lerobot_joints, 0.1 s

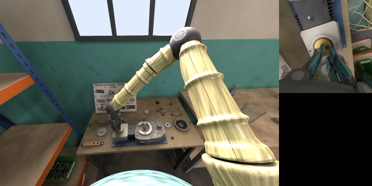R joints 120 2 48 116 -76 -40 41, 548 139 930, 4 6 -100, -83 55 0, 16. Torso joints 714. Camera 136 -7 1576, 79 -6 -61, -7 -100 0
{"j1.pos": 120.1, "j2.pos": 2.2, "j3.pos": 48.0, "j4.pos": 116.1, "j5.pos": -76.5, "j6.pos": -40.1, "j7.pos": 41.0, "grip.pos": 14, "t1.pos": 714.5}

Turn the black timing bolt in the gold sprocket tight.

{"j1.pos": 117.4, "j2.pos": 4.4, "j3.pos": 50.6, "j4.pos": 116.4, "j5.pos": -78.0, "j6.pos": -42.8, "j7.pos": 17.0, "grip.pos": 14, "t1.pos": 714.9}
